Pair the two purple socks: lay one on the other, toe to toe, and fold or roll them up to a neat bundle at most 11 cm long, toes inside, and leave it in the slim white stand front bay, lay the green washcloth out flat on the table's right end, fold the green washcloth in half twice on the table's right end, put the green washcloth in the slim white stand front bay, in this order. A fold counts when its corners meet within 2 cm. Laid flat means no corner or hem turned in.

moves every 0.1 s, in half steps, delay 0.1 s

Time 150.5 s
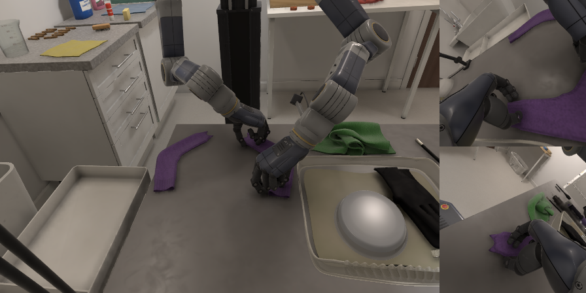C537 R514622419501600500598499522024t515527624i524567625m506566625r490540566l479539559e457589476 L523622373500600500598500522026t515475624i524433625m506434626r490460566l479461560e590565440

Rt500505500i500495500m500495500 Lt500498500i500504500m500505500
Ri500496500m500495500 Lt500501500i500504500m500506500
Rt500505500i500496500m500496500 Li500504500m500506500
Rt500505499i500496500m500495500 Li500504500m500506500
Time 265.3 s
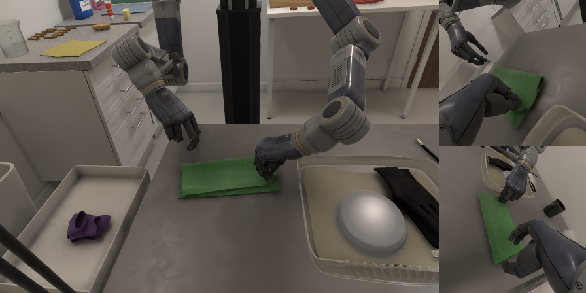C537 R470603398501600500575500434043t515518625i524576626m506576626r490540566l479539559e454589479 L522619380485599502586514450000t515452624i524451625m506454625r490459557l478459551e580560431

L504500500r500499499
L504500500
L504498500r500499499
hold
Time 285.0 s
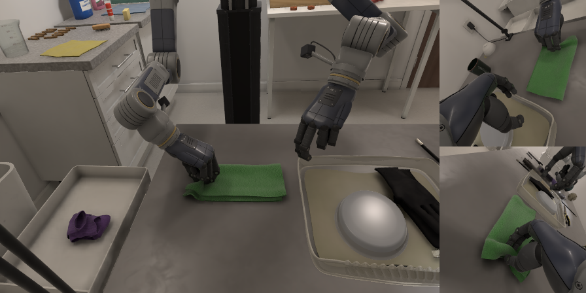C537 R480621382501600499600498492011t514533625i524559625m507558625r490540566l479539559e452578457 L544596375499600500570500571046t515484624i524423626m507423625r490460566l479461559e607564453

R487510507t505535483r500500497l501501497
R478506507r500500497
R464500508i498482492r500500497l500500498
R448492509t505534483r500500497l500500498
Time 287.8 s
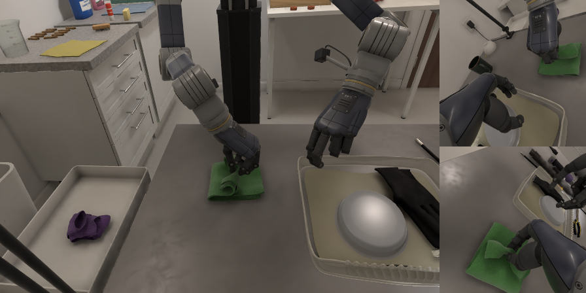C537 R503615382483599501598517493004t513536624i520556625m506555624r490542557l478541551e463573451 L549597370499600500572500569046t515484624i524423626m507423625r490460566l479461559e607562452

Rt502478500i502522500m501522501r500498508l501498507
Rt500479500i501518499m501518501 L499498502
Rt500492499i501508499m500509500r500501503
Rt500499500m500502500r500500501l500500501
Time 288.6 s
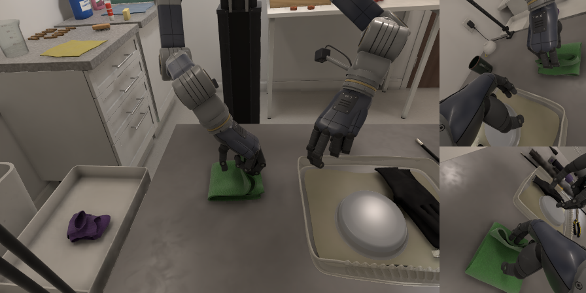C537 R503615382483599501598517493048t515516624i524578625m506578625r490540566l479539559e463573451 L549597370499600500572500569046t515484624i524423626m507423625r490460566l479461559e607562452

R515500501500500491500
R527500500499500484500t500499500m500501500
R538502500498500478500
R546504499498500478500
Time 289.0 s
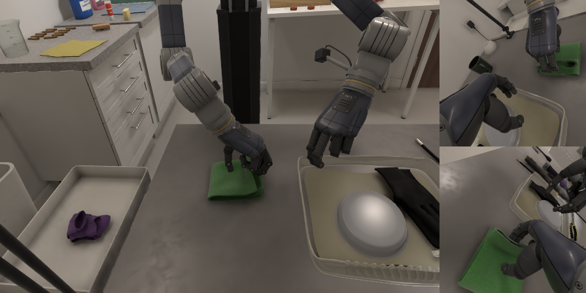C537 R508615381492600501599508493050t515514624i524579625m506580625r490540566l479539559e464573451 L549597370499600500572500569046t515484624i524423626m507423625r490460566l479461559e607562452

R548502498499500481500
R550500499498500486500
R550498499498500490500
R546488499497500492500
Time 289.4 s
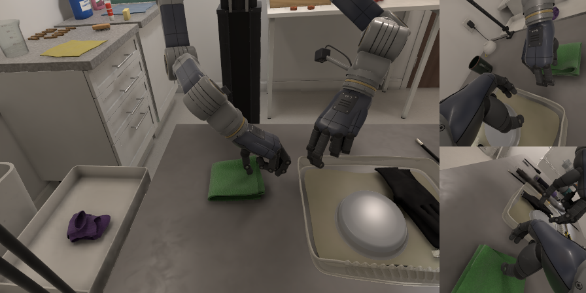C537 R520616380504600500600496493051t515514624i524579625m506580625r490540566l479539559e467573451 L549597370499600500572500569046t515484624i524423626m507423625r490460566l479461559e607562452

R537474499499504493500t500496500i500504500m500504500
R517464502500516496500t500490500i500510500m500509500
R498458504498530499500t500491500m500509500
R481470506499548502500
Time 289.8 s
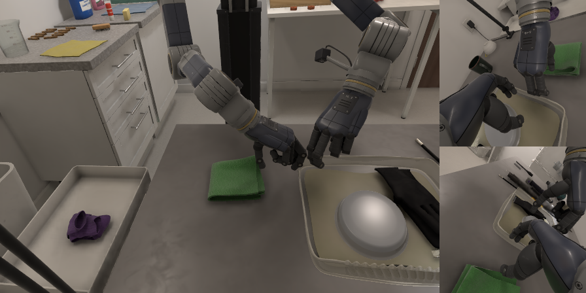C537 R526610380508600499598492485062t515508625i524586625m506586625r490540566l479539559e470572451 L549597370499600500572500569046t515484624i524423626m507423625r490460566l479461559e607562452

R470482505501562503500
R466490505504568502500
R466492505504570502500
R466492505503572504500
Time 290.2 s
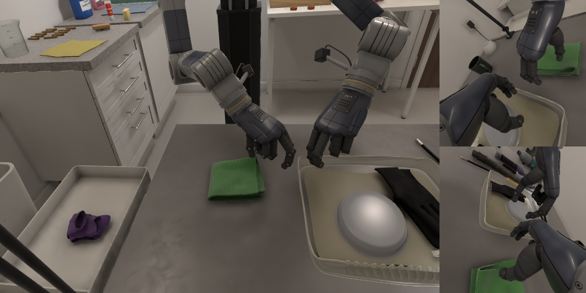C537 R520606380505600497581494441069t515505624i524589625m506589625r490540566l479539559e467580461 L549597370499600500572500569046t515484624i524423626m507423625r490460566l479461559e607562452

R466492505503572504500
R466492505504570502500
R464492504504570502500
R465492502504570502500
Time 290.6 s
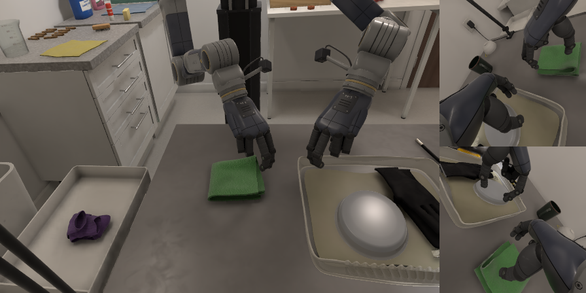C537 R512605381502600497538497408070t515505624i524589625m506589625r490540566l479539559e468585469 L549597370499600500572500569046t515484624i524423626m507423625r490460566l479461559e607562452

R470494502504564502500
R478496504504548502500
R485496503504530502500
R490496502502514501500
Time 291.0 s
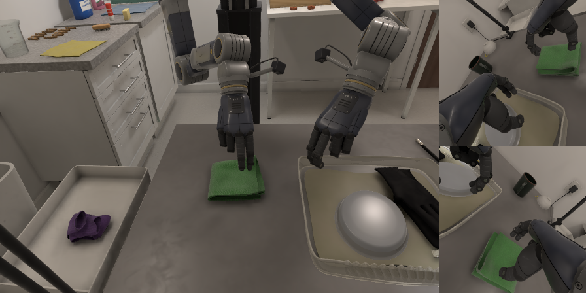C537 R507604381500600499497499400070t515505624i524589625m506589625r490540566l479539559e471585471 L549597370499600500572500569046t515484624i524423626m507423625r490460566l479461559e607562452

R497498501
R499500502500500500500
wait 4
L497498501
hold
hold
hold
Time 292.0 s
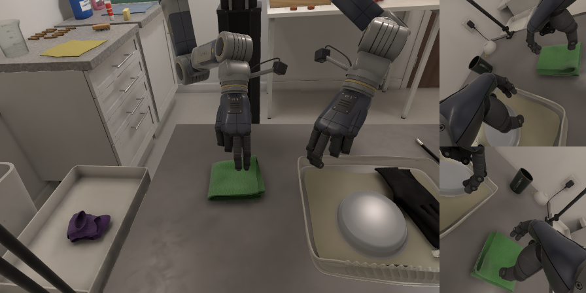C537 R506603381500600500493500400070t515505624i524589625m506589625r490540566l479539559e472584470 L549597369499600500572500569046t515484624i524423626m507423625r490460566l479461559e607562451

R503502499500502500500t500509500i500490500m500492500 L503498506498502499500
R506504492500504500500t500512500i500487500m500488500 L510498514498504499500
R513508484501508498500t500512500i500488500m500488500 L520496522500506500500
R516512477501512498500t500504500i500498501m500498500 L528494528500508500500
R519514472502514501500t501515497i499493499m500494498r500501498l500501498 L533494533500510500500e520500526
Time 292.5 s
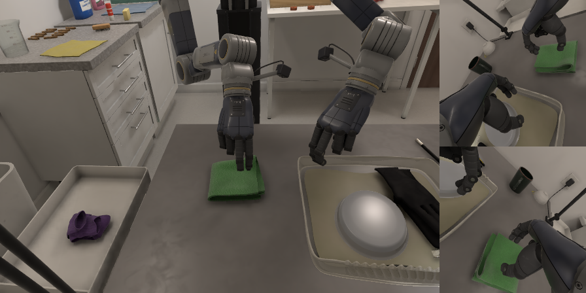C537 R508605379501600500490500401048t515515625i524578625m506579625r490540566l479539559e473583468 L552597372500600500574500567046t515484624i524423626m507423625r490460566l479461559e609563454

R520516470502514501500t500499500i500499500m500499500r500501500l501500500 L533494535500510500500
R519516472501514498500t501512498i500492499m500491499r500500499l500500499 L534492534501510498500
R518516473501514498500t499495501i501502501m500500501r500500501l500500501 L532494535503510499500
R513518480500510500500l500500501 L530494534502508501500
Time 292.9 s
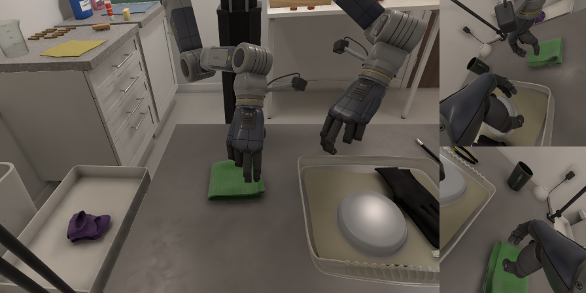C537 R513609372501600502479502402038t515521624i523574625m506575625r490541565l479539559e478579462 L560596379500600500579500561046t515484624i524423626m507423625r490460566l479461559e613564461

R508522489500506500500r500500501 L527494530500508500500
R505526496i500501500 L525494526500506500500
R500528500t500499500 L518496523500504500500
R497526501 L510498514
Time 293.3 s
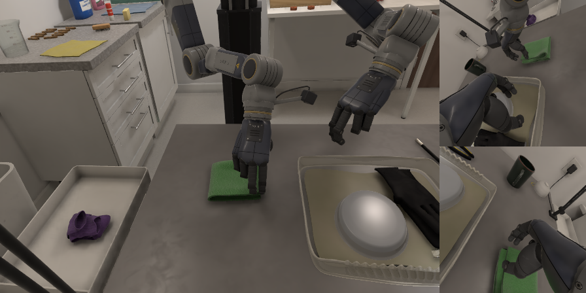C537 R515614369501600503474503404042t515519624i524575626m506575625r490540566l479539559e480576460 L566595385500600500582500557046t515484624i524423626m507423625r490460566l479461559e615565467

R497522501 L504498509
R498516504
R498510504
R499504502
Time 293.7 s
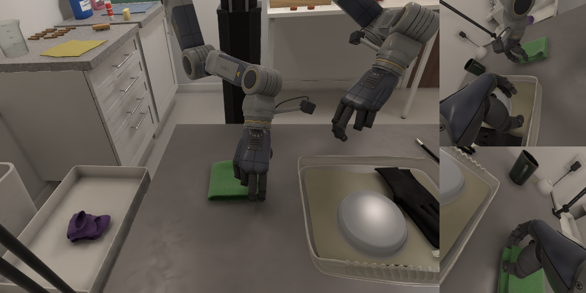C537 R515619369501600503474503403042t515518624i524575626m506575625r490540566l479539560e480576460 L568595387500600500583500556046t515484624i524423626m507423625r490460566l479461559e615565469

L499498502500502500500
hold
hold
hold
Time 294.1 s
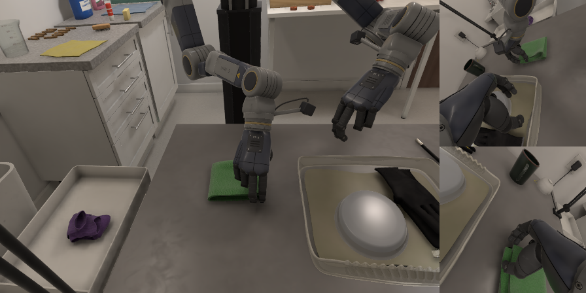C537 R515620369501600503474503403042t515518624i524575626m506575625r490540566l479539560e480576460 L568595387500600500583500555046t515484624i524423626m507423625r490460566l479461559e615565469

hold
R496498503
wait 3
R498498504498500499500t501504500i500497500m500498500
R500498504497500501500t501515498i499492499m500493499r500500498l500500498
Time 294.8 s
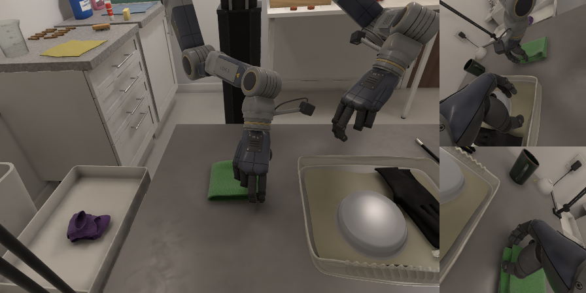C537 R515620369501600502474503403042t515518624i524575626m506575625r490540566l479539560e479576460 L568595387500600500583500555046t515484624i524423626m507423625r490460566l479461559e615565469

R501498507496498500500t502527493i498486497m500487496r500500497
R501498507496494500500t503535487i498481495m499482494l501500497
R501500507497494501500i499485496m499485495r500500497l501501497
R501500507497496501500t501513496r500500497
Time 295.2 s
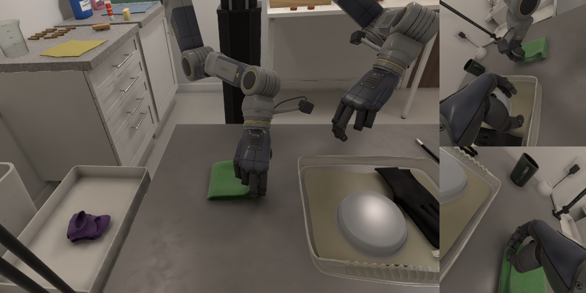C537 R515620370500600500477500403000t517547617i522559622m506561621r490540563l479539557e479578462 L568595387500600500583500555046t515484624i524423626m507423625r490460566l479461559e615565469

R501498507500494500500t500504500i500494499m500495500l501501498
R502498505500492500500t500499502i499495499m500498501r500500497l500500498
R500498504500494500500t499495503i500496500m500500502l500500498
R499498506500496500500t499494503i500497500m500501502
